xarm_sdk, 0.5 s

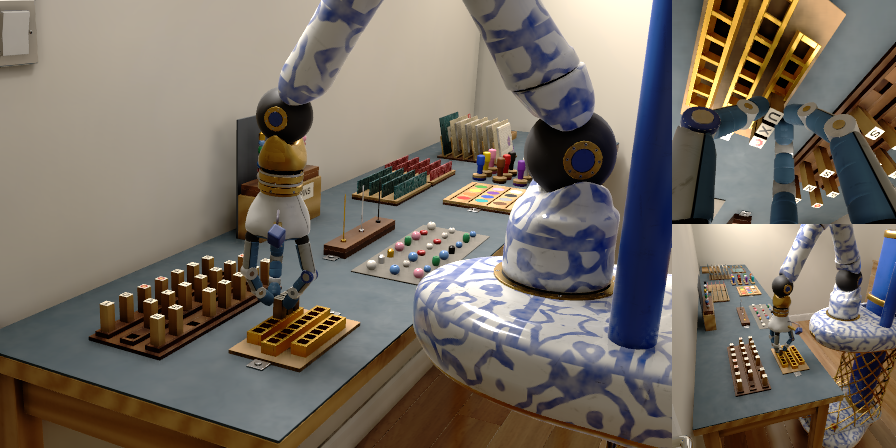R 415 124 54, 5 0 -100, 100 -1 5, 10, tips 0 -24 147, 7 4 146, -7 4 146. Base. Camera -155 1070 482, 43 -86 -28, -89 -46 4
arm.set_servo_cartesian([414.7, 123.6, 53.8, 177.3, -0.2, 89.4])
arm.set_gripper_position(62)
arm.move_thumb(0.0, -23.5, 146.9)
arm.move_index(6.6, 4.0, 146.4)
arm.move_middle(-7.1, 4.2, 146.2)
base.move(0.0, 0.0, 0.0)

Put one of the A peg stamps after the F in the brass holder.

arm.set_servo_cartesian([414.6, 123.5, 54.2, 177.3, -0.2, 89.3])
arm.set_gripper_position(72)
arm.move_thumb(0.0, -24.6, 146.9)
arm.move_index(7.6, 4.0, 146.4)
arm.move_middle(-8.1, 5.2, 147.2)
base.move(-0.1, 0.0, 0.0)
